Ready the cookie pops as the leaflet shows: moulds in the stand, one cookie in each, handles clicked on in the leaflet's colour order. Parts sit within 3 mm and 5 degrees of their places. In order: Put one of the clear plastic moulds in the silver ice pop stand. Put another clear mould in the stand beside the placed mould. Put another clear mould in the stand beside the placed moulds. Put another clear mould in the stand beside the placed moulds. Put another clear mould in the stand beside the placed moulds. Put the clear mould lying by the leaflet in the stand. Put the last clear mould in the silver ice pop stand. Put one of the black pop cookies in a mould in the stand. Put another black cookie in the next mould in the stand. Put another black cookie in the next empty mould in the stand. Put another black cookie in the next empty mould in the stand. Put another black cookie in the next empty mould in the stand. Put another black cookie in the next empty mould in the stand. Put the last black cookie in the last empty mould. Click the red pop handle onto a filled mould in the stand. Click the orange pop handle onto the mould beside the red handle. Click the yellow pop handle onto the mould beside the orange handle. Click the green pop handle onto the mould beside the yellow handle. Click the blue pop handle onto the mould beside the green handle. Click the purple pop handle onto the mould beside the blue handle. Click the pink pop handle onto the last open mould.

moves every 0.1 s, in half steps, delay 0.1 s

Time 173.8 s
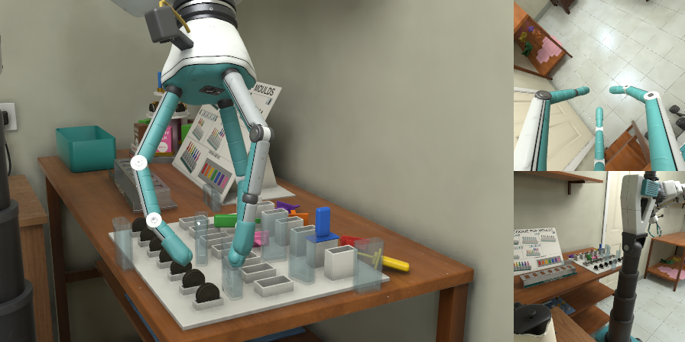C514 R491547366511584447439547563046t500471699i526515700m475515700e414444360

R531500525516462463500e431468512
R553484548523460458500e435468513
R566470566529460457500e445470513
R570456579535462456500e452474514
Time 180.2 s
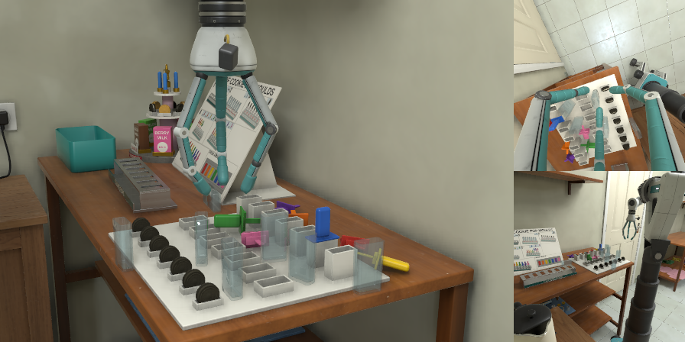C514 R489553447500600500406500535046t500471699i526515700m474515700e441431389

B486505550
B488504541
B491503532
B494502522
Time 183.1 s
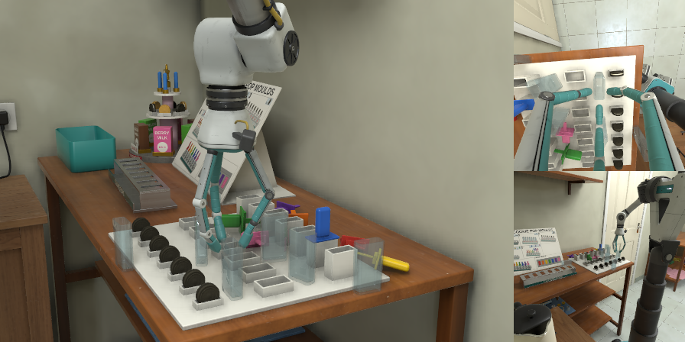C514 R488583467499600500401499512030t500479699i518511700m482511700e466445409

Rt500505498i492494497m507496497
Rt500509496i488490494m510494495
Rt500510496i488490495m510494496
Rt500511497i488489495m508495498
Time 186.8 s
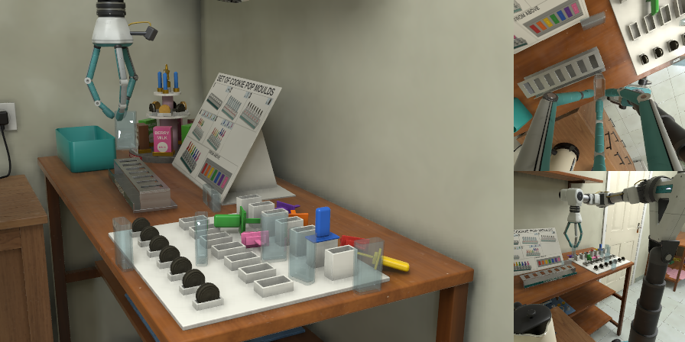C514 R421551575500600499455499411017t500483699i515509700m492505697e484481513

R426564614502462500500i487487494m505497498
R432562605504466499500i487486494
R440558591504470499500i488487494m504497498
R458544564504478499500
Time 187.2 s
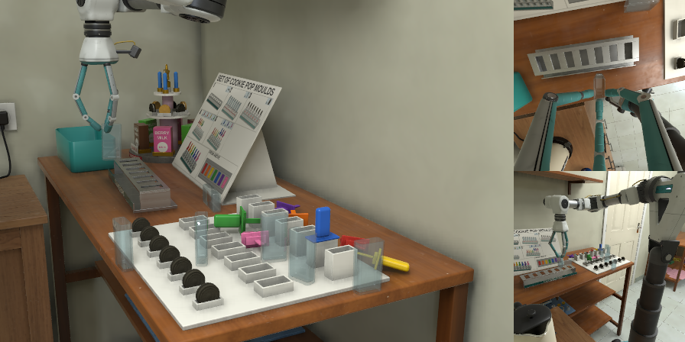C514 R408563596500600499476499403016t500483699i515509700m493504697e470489533

R472530539504486499500
R487514516
Rt501507498i492490497m499500501
hold
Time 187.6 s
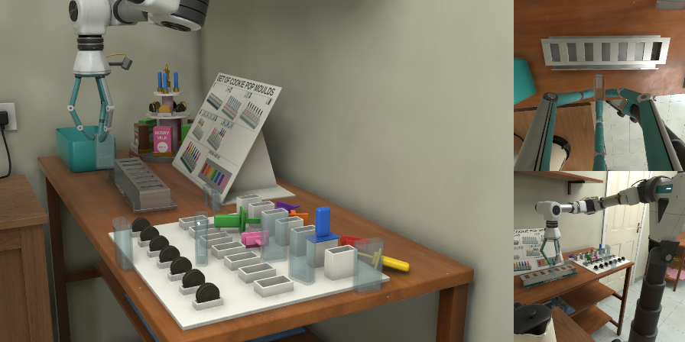C514 R402569605500600500487500401016t500483699i515508699m493504697e462492540

Rt501508498i491490496
Rt501509497m501499499
R498498498i489490495m504498498
Ri490489495m502499499
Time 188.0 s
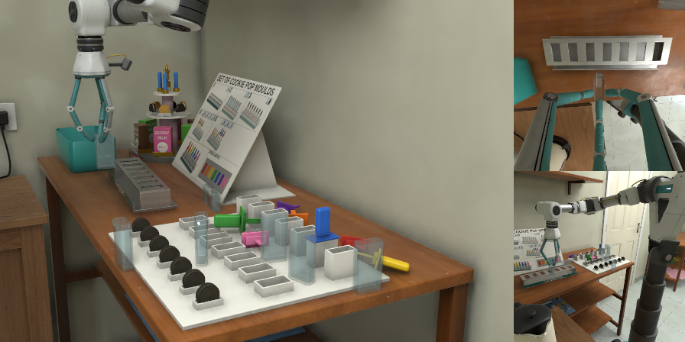C514 R402569605500600500487500401017t500483699i515509700m492504698e462492540

R497498496
R497498494
hold
hold
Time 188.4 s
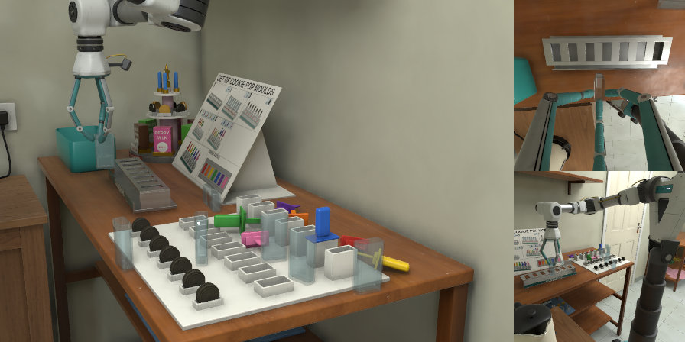C514 R402570605500600500487500401016t500483699i515509699m492504697e462492540

R498498498498500500500
hold
hold
R505496530498498502500
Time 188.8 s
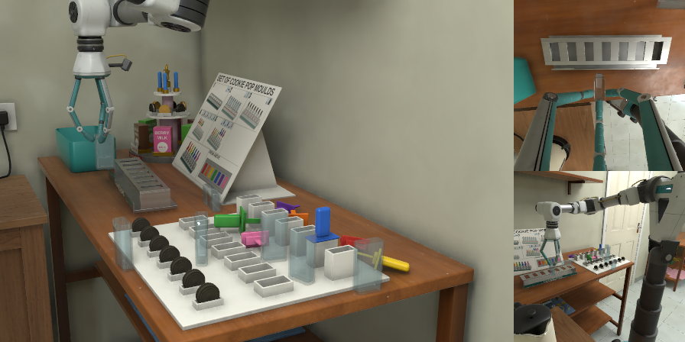C514 R402570605500600499487499401016t500483699i515509699m492504697e462492540

R515494562497498507500
R525494599494498511500
R528496617494498513500
R529496625494498513500
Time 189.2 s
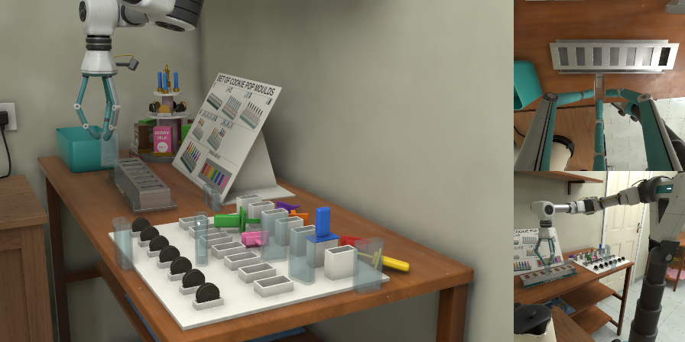C514 R404569614496600497488497401016t500483699i515509699m492504697e458492543

R528496619496498511500t500510497i489487495m503499499
R522496596t501511497i488486494m505498498
R516498572
R509506539
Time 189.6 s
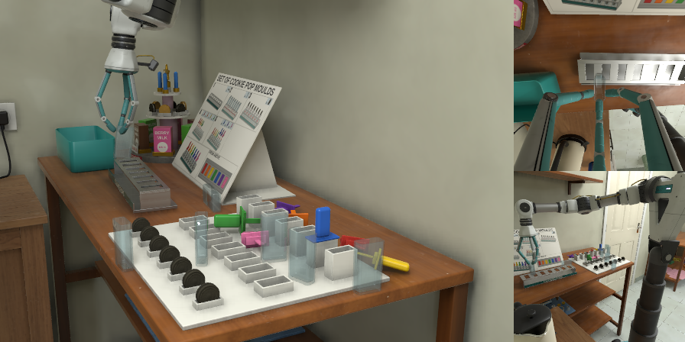C514 R409569635489599492489491401016t500483699i515509699m492504697e443489555

R505514517
R505516503
R504512499504500497500
R493508495507500491500
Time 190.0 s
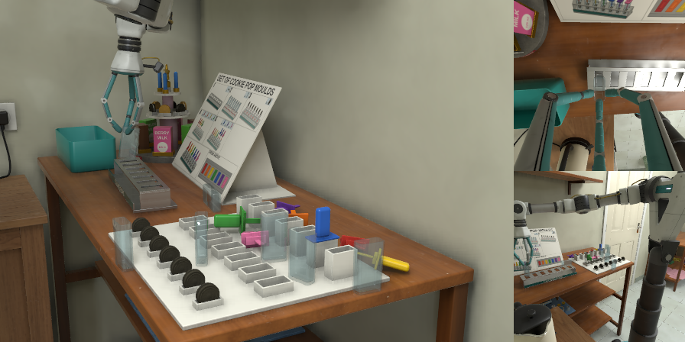C514 R410572640489599493489492401016t500483699i515509699m493504697e437489558

R482508491509500482500
R476508488509500478500
R478508490509500478500
R485504492
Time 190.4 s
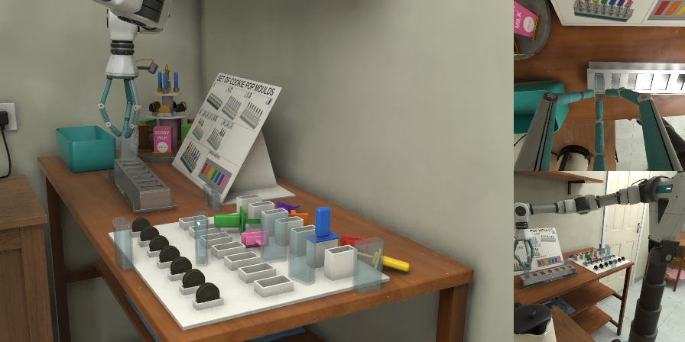C514 R409574640497600497489497401016t500483699i515509699m493504697e439489557

hold
Rm503498499
hold
hold
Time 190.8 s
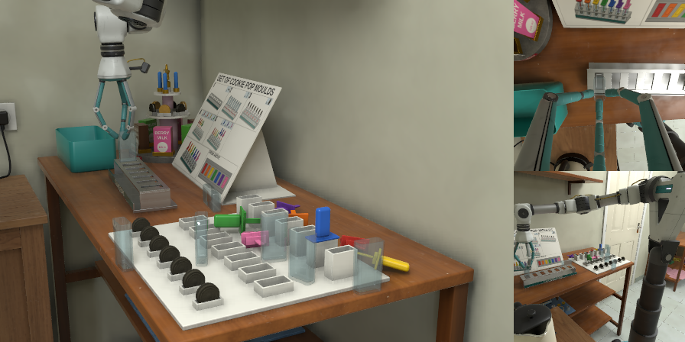C514 R408575639503600500489500401016t500483699i515509699m492504697e439489557

R498508498
R498518498
R498528498
R498532498
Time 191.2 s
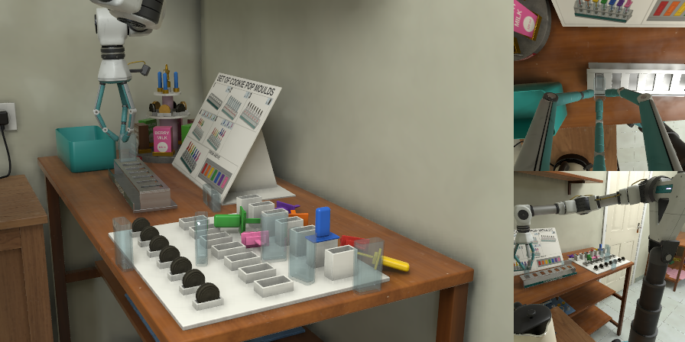C514 R408577639503600499489500401016t500483699i515509699m492504697e438490557

R498528498
R498520498t500508498i491489496m502499499
R499510496t500503499i497496499m501500500
Rt500499500i501500500m499500500
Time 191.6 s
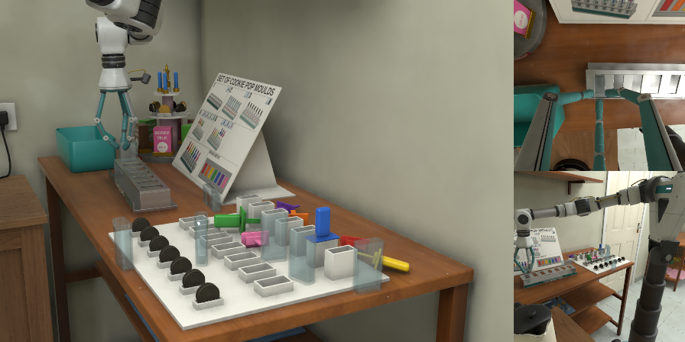C514 R408582640503600499489500401016t500483699i515509699m492504697e437492557

Rt500499500i501501500m499501500
Rt500498500i501501500m498501500
Rt500498500i502501500m497502500
Rt500497500i503501500m497502500
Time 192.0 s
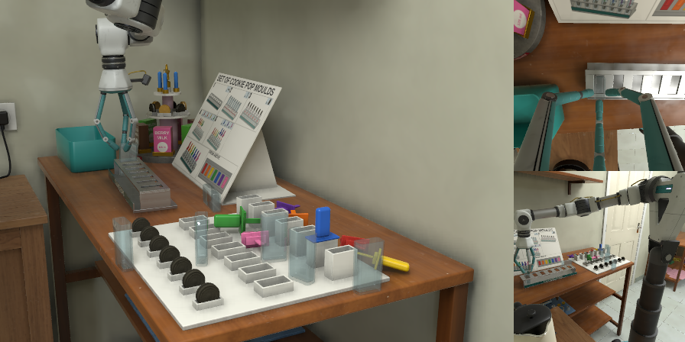C514 R408582639503600500489500401021t500480699i517510700m491505697e437493557

Rm495503501
Rt500499500m494504501
Rm494503501
Rm496502501
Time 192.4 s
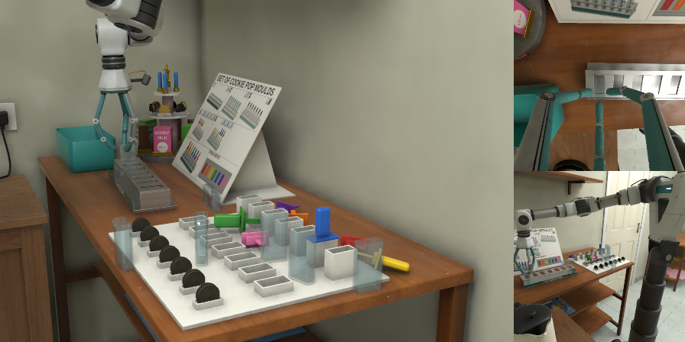C514 R408582639503600500489500401029t500478699i519511700m485509698e437493557

Rm497501501
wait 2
R498488498
R497476496m500501500
R502454489
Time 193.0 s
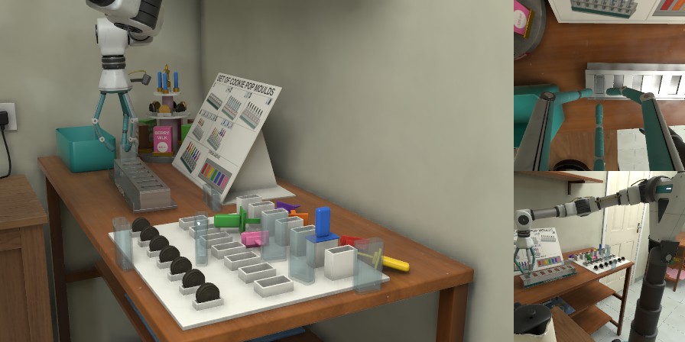C514 R408582639503600500489500401031t500478699i519511700m481510699e437493557

R509438478500504500500t500497500i502501499m497502500
R527422453500510500500t500492500i506503499m493504500
R543420428500516500500t500493500i506503500
R562432398500522500500
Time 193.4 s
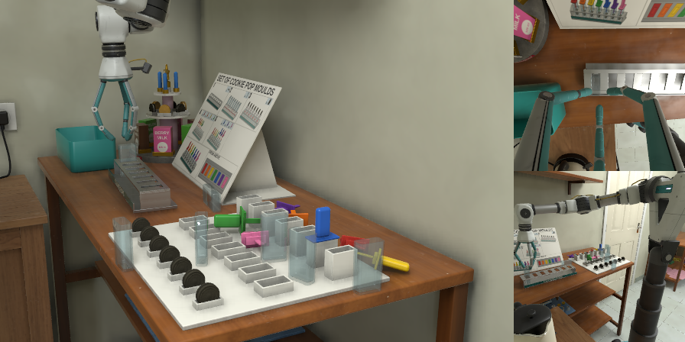C514 R410573636503600500487500401038t500474699i522513699m478513699e443489555

R573448380500524500500
R581470369498528500500
R582484362498530502500
R584494360498530502500
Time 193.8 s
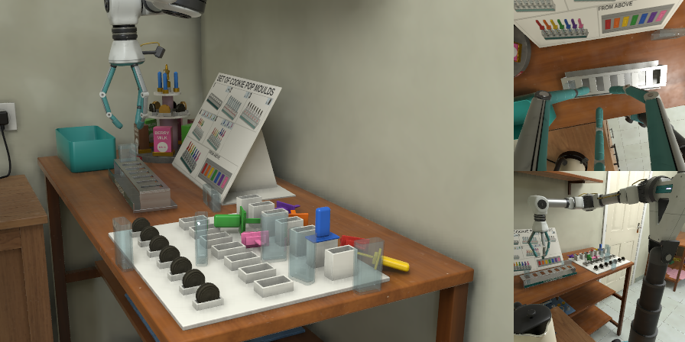C514 R422563618503600501473502404046t500470699i525515700m474515699e465486539

R586498360498530500500
R586498360498530500500
R586498360498530500500
R586498360498530500500
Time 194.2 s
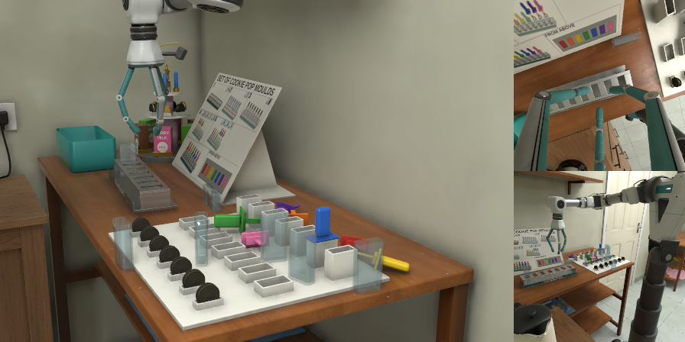C514 R438563593503600501456502410046t500470699i525515700m474515699e482483517

R584496360498530502500
R584496362500530502500
R584496362500530500500
R584496362500528500500
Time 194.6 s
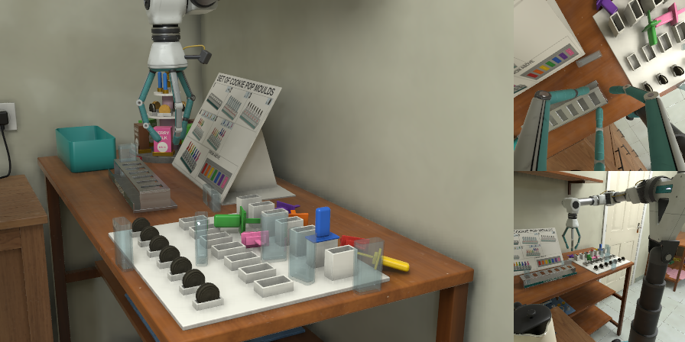C514 R454563569502600500440501420046t500470699i525515700m474515699e492475490

R584496362498528500500
R586496360498530502500e490418356
R586496360500530502500
R584496362500530502500
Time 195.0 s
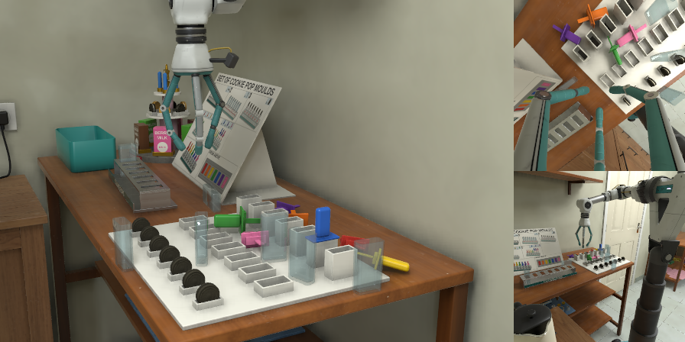C514 R470563545502600500427501432046t500470699i525515700m474515699e493460465

R584498360500530500500
R584504362500530500500
R584508362500530500500e453448400
R585512364500528500500
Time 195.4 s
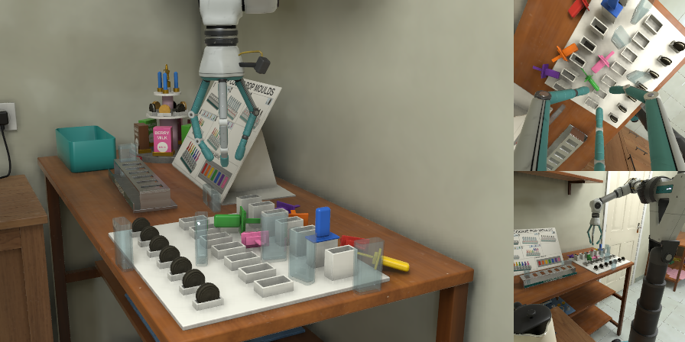C514 R486563521501600500415501447046t500470699i525515700m474515699e487446442

R583516364500528500500
R583518366500528500500
R582520371500528500500e464496443
R570522387500526500500
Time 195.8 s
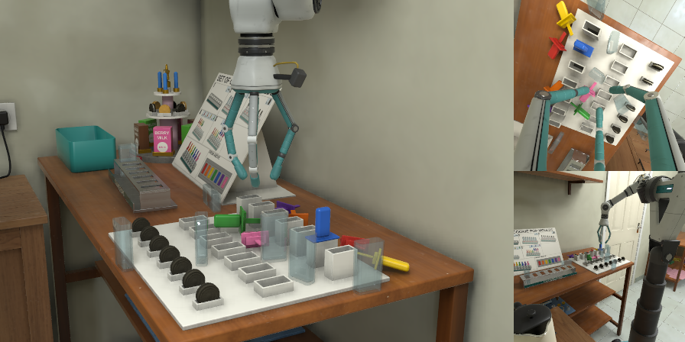C514 R501566497501600500407501462046t500470699i525515700m474515699e479439428

R556526409500520500500
R533524444500512500500
R518520473
R505512491
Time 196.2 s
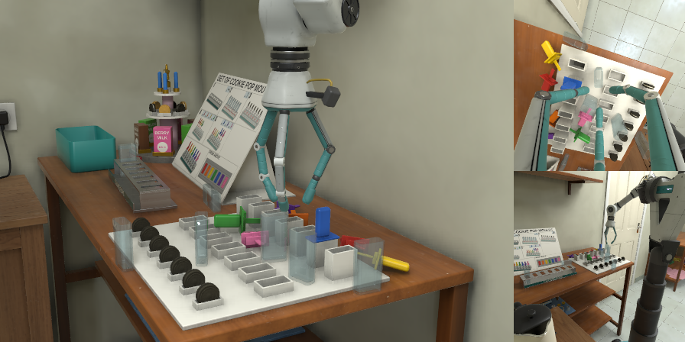C514 R512571479500600501403500475046t500470699i525515700m474515699e474440421

hold
hold
R496498503
hold
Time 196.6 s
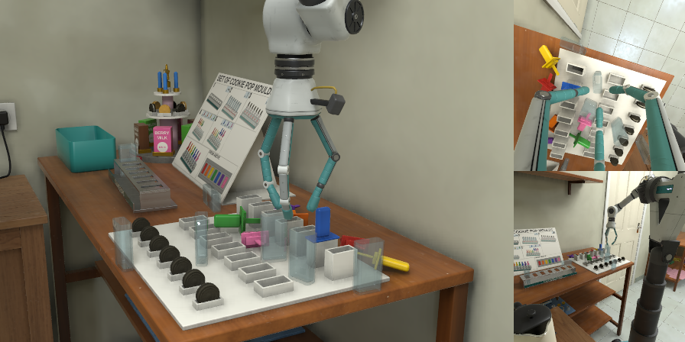C514 R513572478500600500403500475046t500470699i525515700m474515699e475440421

hold
hold
R499496504
R499496506
hold
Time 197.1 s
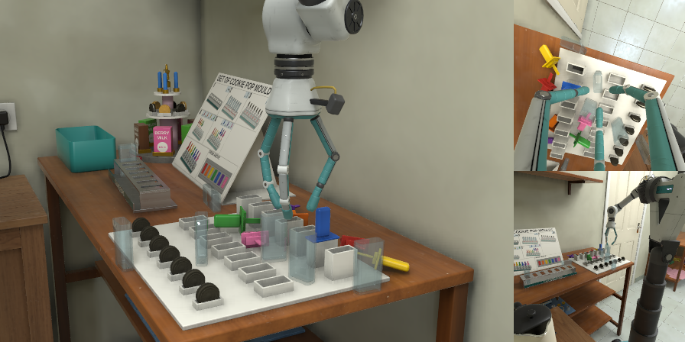C514 R513572478500600500403501475046t500470699i525515700m474515699e475440421

hold
hold
R498500502500502500500
R501506504
R501518504498500502500
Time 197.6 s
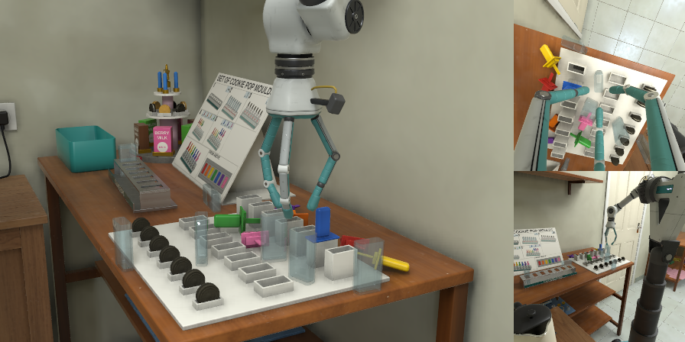C514 R513572479500600500403500476046t500470699i525515700m474515699e475440421

R501530504498500502500
R498540502
R498546502t500502500i497499500m502499500
R498538500t500508500i492496500m507496500e517532515
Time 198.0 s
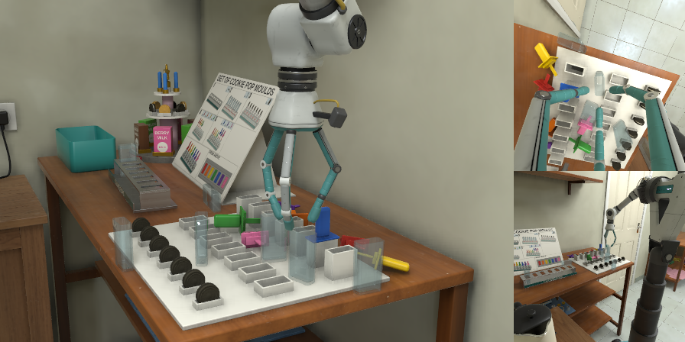C514 R514578479499600500403499476046t500471699i525515700m474515699e477443424

R496528501t500512500i489494500m510494500
Rt500512500i489494500m510494500
R496504501t500505500i495497500m509495500
Rt500499500i500499499m504498500
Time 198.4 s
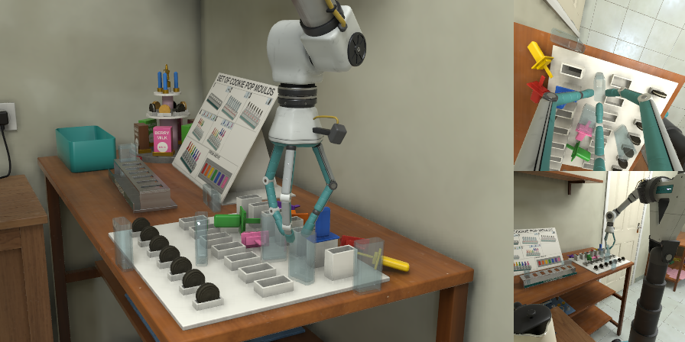C514 R514583479499600500403499476023t500482700i515510700m485509699e479446426

Rt500502500i497497499m501500500
Rt500507498i492494497m504498498
Rt500512497i487492496m509494496
Rt500513495i485489494m511493495
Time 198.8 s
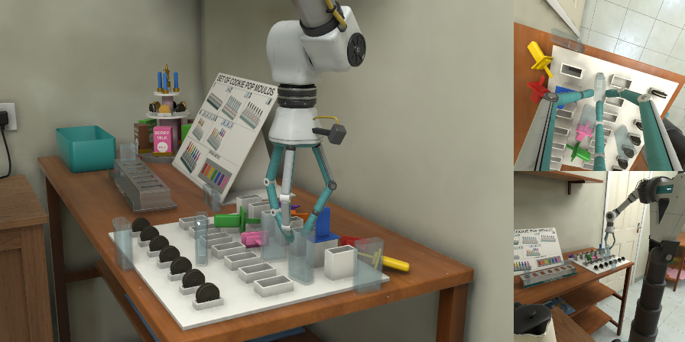C514 R514583479499600500403499476018t500483700i514511700m490506698e479446426

Rt500512496i487488494
Rt500509497i490488496m506497498
Rt500507498i492489496m504498499
hold
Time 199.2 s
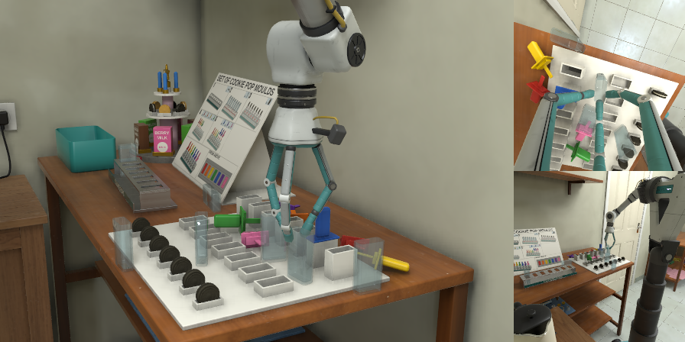C514 R514583479499600500403499476016t500484699i513511700m491505697e479446426

Rt500508498
R498488502
R496478503
R494458503
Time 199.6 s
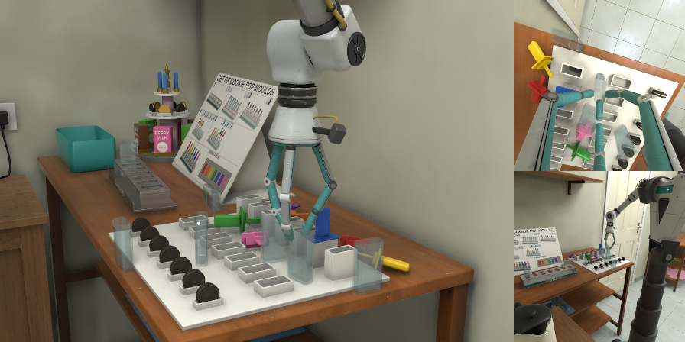C514 R514583479499600500403499476016t500483699i513510700m491505698e479446426

R487440504500498500500i492489497
R466426514500492500500
R441422524500488500500e476466480
R413420537500480500500e474464480
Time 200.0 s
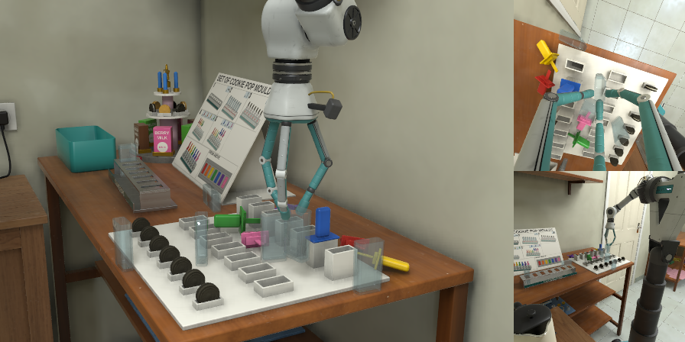C514 R511573481499600500404499473016t500483699i514510700m492505698e476441423

R392420547500476500500e478466488
R379420553500472500500e481464493
R374422556500472502500i491488496m503498499e486468498
R374428560500472502500t500510497i490487495m504497498e493474507
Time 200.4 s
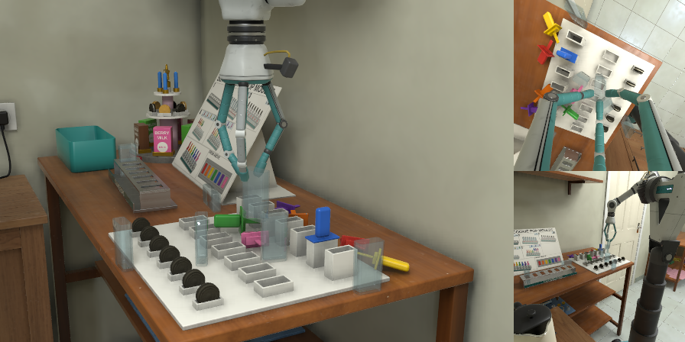C514 R492559488500600500409500460016t500483699i514510700m492505698e471433420

R375438566500472502500t500511497i489487495m505497498e508486521
R380454581498470502500t500510497i490488495m504497498e534506543
R384470595498468502500t500508497i491489495m502499499e558530567
R388486608500468500500e577554595
